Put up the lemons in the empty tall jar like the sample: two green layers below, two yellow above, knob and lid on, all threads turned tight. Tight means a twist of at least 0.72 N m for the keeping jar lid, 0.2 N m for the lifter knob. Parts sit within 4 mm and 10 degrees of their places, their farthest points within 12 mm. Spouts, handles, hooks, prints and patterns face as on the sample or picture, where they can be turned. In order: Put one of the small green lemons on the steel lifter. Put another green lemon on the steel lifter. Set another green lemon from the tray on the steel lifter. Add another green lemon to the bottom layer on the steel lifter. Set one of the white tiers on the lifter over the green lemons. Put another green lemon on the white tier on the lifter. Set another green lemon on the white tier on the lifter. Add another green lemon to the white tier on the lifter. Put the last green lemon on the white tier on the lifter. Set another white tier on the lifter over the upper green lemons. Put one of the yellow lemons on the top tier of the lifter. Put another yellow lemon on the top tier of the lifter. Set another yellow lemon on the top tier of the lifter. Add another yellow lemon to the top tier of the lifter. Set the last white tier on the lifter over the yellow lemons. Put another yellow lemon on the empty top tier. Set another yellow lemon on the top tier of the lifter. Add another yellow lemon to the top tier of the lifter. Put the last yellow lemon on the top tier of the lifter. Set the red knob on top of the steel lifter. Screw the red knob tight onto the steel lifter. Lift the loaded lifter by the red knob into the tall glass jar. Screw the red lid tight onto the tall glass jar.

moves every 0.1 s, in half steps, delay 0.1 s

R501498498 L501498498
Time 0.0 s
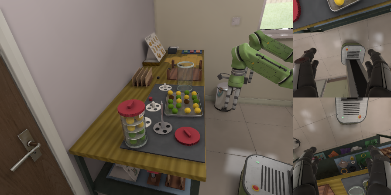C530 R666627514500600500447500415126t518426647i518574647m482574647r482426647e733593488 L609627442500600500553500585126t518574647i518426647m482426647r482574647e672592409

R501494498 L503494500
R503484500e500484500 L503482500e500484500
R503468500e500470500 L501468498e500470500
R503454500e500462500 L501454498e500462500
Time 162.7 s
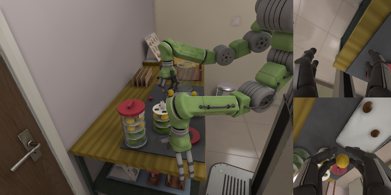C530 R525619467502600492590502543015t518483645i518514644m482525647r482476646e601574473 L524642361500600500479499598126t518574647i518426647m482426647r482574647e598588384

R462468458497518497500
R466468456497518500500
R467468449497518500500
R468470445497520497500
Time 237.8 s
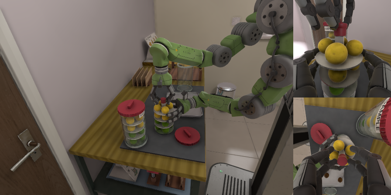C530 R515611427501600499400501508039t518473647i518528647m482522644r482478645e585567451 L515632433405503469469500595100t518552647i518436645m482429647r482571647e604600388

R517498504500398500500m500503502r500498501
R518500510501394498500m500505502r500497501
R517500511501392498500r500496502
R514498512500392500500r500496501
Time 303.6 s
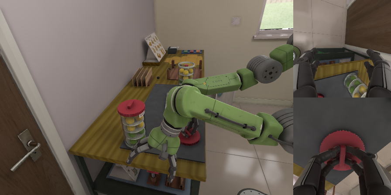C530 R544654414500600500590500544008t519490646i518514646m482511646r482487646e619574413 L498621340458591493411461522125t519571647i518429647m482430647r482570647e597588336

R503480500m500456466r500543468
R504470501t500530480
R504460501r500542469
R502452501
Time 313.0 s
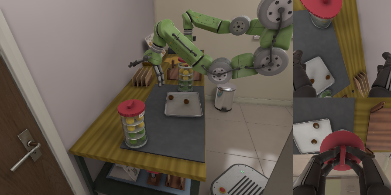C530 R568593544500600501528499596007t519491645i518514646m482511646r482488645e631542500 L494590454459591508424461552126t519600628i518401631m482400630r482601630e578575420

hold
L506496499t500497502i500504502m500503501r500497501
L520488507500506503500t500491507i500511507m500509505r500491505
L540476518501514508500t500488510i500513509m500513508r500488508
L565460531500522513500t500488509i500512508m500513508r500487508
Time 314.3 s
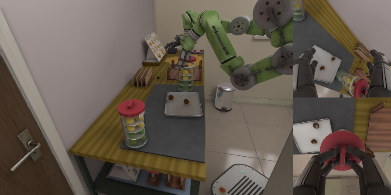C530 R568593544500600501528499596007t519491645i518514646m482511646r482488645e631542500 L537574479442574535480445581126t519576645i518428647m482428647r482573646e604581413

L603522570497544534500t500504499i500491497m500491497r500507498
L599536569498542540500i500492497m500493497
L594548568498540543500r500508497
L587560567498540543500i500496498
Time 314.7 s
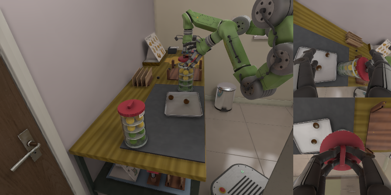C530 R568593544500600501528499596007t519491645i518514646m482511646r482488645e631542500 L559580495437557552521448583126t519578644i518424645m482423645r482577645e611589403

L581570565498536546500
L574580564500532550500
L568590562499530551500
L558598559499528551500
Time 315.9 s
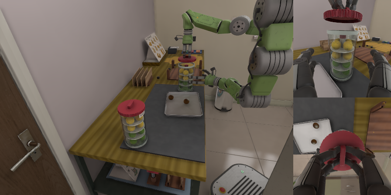C530 R568593545500600501528499596007t519491645i518514646m482511646r482488645e631542500 L583625526439503579579500561126t519579644i518421644m482421644r482579644e611601403

hold
hold
hold
L500500500
L499500502
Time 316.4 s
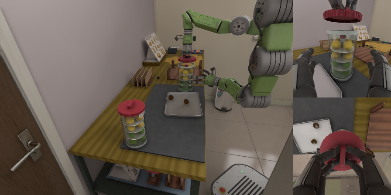C530 R568593544500600501528499596007t519491645i518514646m482511646r482488645e631542500 L583625526439503579579500561126t519579644i518421644m482421644r482579644e611601403

hold
hold
hold
L492502509
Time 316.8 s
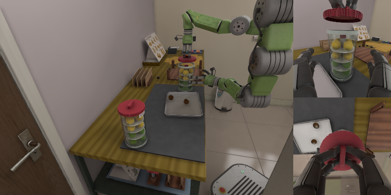C530 R568593545500600501528499596007t519491645i518514646m482511646r482488645e631542500 L582625526439503579579500561126t519579644i518421644m482421644r482579644e611601404

L484504523
Rm499455464r499541471 L477506530
L473506535
L474506538
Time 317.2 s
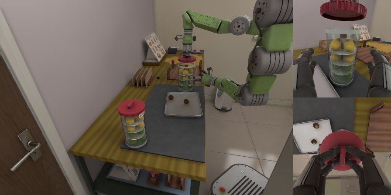C530 R568593545500600501528499596007t519491645i518514646m482511646r482488645e631542500 L578626532439503579579500561126t519579644i518421644m482421644r482579644e611601408

L472506537
L473506535500498500500
L475506534
L477504530
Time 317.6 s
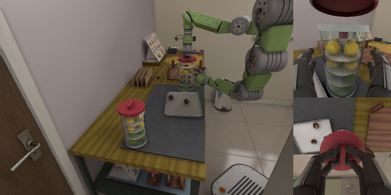C530 R568593545500600501528499596007t519491645i518514646m482511646r482488645e631542500 L572628540438503578578500562126t519579644i518421644m482421644r482579644e611600417

L482504524
L491500514
hold
hold
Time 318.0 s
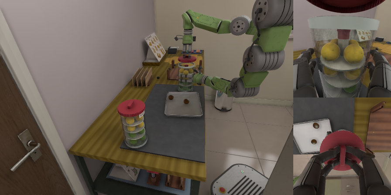C530 R568593545500600501528499596007t519491645i518514646m482511646r482488645e631542500 L568629545438503578578500562126t519579644i518421644m482421644r482579644e610599423

L503498497
hold
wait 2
L503498497
hold
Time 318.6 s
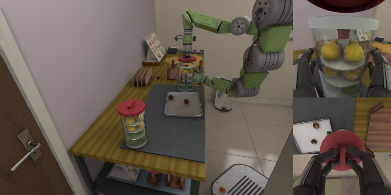C530 R568593545500600501528499596007t519491645i518514646m482511646r482488645e631542500 L568629545438503578578500562126t519579644i518421644m482421644r482579644e610599423

hold
hold
Lt500490503i500506503m500505503r500493503
Lt500485503i500512503m500511503r500487503
Li500512502m500512502r500487502
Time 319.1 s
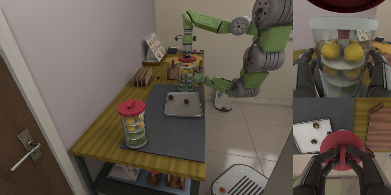C530 R568593545500600501528499596007t519491645i518514646m482511646r482488645e631542500 L568629544438503578578500562126t519574646i518424645m482423645r482576645e610599423

Lt500495500i500511500m500511501r500489500
Lt500507499i500504500m500505500r500496500
R503498497 Lt500511498i500501500m500501500r500499500
Lt500495503i500522504m500523504r500477504
Lt500474506i500546501m500546501r500453501
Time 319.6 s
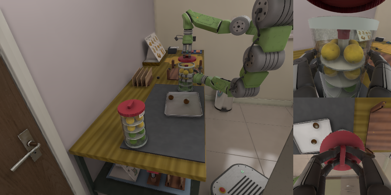C530 R568593545500600501528499596007t519491645i518514646m482511646r482488645e631542500 L568629545438503578578500562122t519572646i518434646m482434646r482567646e610599423

Lt500459505i500563493m500563493r500436493
Lr500435493
Li500561492m500561492
hold
hold
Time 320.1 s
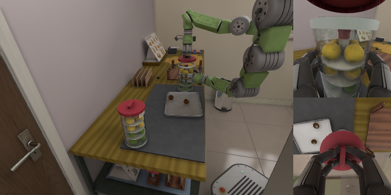C530 R568593544500600501528499596007t519491645i518514646m482511646r482488645e631542500 L568629544438503578578500562113t519566648i518438648m482437648r482565647e610599423

Ri499455466m499455464r499541472
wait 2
R506506499500500503500
R506514499501500506500
R507520501502500507500
R507522501504500508500
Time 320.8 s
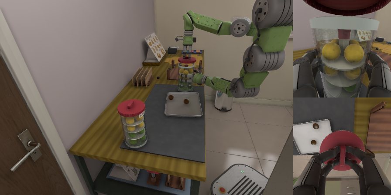C530 R568595545497600501528499596007t519491645i518514646m482511646r482488645e632544500 L568629544438503578578500562113t519566648i518437648m482437648r482565647e610599423

R507522501502500507500
R506516499502500504500
R503512500
R501510498
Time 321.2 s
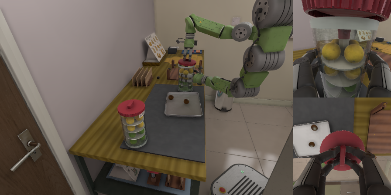C530 R569600545493600503528499596007t519491645i518514646m482511646r482488645e635550499 L568629544438503578578500562113t519566648i518437648m482437648r482565647e610599423

R500506500
R497502500
R497500500
R498500499498500499500
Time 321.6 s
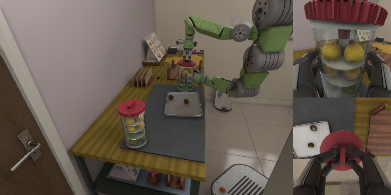C530 R568601546494600503528499596007t519491645i518514646m482511646r482488645e635551499 L568629544438503578578500562113t519566648i518437648m482437648r482565647e610599423

R500500497498500496500
R501500498498500493500
R500500500498500493500
R501502498499500494500
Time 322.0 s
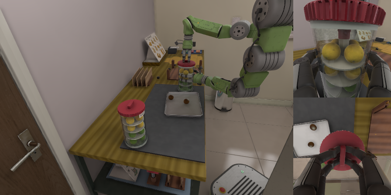C530 R568602546497600501528499596007t519491645i518514646m482511646r482488645e633548500 L568629544438503578578500562113t519566648i518437648m482437648r482565647e610599423

R503504497
R505506497
hold
hold
R504502498500522500500
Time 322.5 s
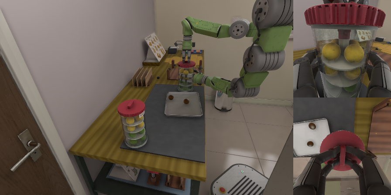C530 R567603546499600501528499596007t519491645i518514646m482511646r482488645e631547501 L568629544438503578578500562113t519566648i518438648m482438648r482565647e610599423

R504502498500548500500
R504502498499574502500
R504502498499594502500
R504502498500604500500
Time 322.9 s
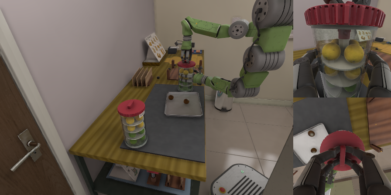C530 R567603546500600501557499582007t519491645i518514645m482511646r482488645e631547501 L568629544438503578578500562113t519566648i518438648m482438648r482565647e610599423

R504502498502608501500 Lt500467503i500562492m500562492
R504502498502608501500
R504502498500608500500
R504502498500606500500
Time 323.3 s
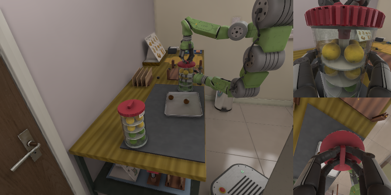C530 R568603546501600501599499516007t519491645i518513645m482511646r482488645e631549501 L568629544438503578578500562113t519566648i518438648m482438648r482565647e610599423

R504502498500608500500
R504502495500608500500
R504502495500608500500
R503502497500608500500
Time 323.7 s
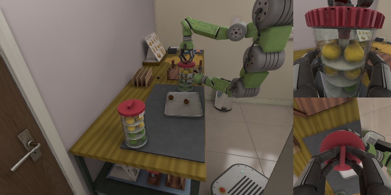C530 R568603546501600500580499440007t519491645i518513645m482511646r482488645e630551502 L568629544438503578579500562113t519566648i518438648m482438648r482565647e610599423

R503502497500608500500
R504502495500608500500
R503502497500608500500
R503502497498608499500
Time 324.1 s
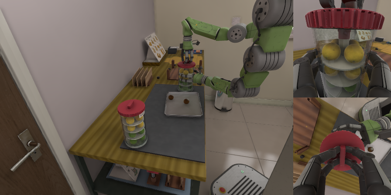C530 R568604546500600499511499401007t519491645i518513645m482511646r482488645e631553502 L568629544438503579579500562113t519566648i518438648m482438648r482565647e610599423

R503502497498608499500
R501502496500606500500
R501502496500606500500
R503502497499606502500
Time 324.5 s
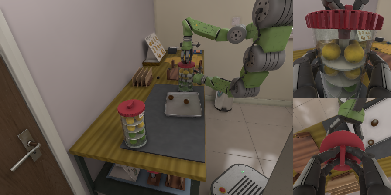C530 R568604546499600499435499424007t519491645i518513645m482511646r482488645e631554502 L568629544438503579579500562113t519566648i518438648m482438648r482565647e610599423

R501502498499600502500
R501502498498580499500
R501502498498556499500
R503502497499536502500
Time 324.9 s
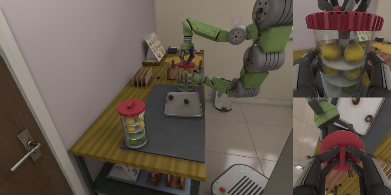C530 R568604546499600500401499486007t519491645i518513645m482511646r482488645e631555502 L568629544438503579579500562113t519566648i518438648m482438648r482565647e610599423

R504502498499526502500
R504502498500526500500i499457468m499455465r499541473
R503502500500532500500
R504502498499536502500
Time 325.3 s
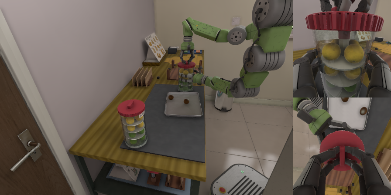C530 R568604546499600500400499509007t519490645i518512645m482511646r482489645e631555502 L568629544439503579579500562113t519566648i518438648m482438648r482565647e610599423

R504502498499538502500
R504502498500538500500i499458469m499455465r499540474
R504502498500536500500
R504502498499530502500
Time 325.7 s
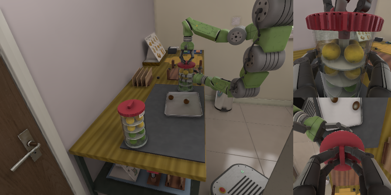C530 R568604546499600500406499534007t518489646i518511645m482512646r482489645e631555502 L568629544439503579579500561113t519566648i518438648m482438648r482565647e610599423

R504502498499522502500
R504502498500514500500t501533480i499460470m499454465r499538475
hold
hold
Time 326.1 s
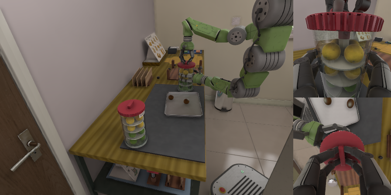C530 R568604546499600500411499546007t518487646i518510645m482513646r482491645e631555502 L568629545439503579580500561113t519566648i518438648m482438648r482565647e610599423

R504502498500498503500t502534479i499461470m499453464r499537475
R504502498500490503500
R504502498500484500500i499461470m499453464r499537474 Lt500468502r500435492
R504502498500478500500i499460470m499454465r499538475
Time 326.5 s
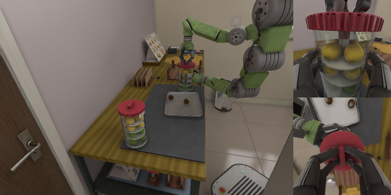C530 R568604546498600500409499542007t518488646i518511645m482512646r482490646e631556502 L568629545439503579580500561113t519566648i518438648m482438648r482565647e610599423

R504502498502478501500i499459469m499454464r499539474
R504502498500482503500i499458469m499455465r499540473
R504502498499490502500t500531480i499457468m499456465r499541472
Ri499456467m499456465r499542472
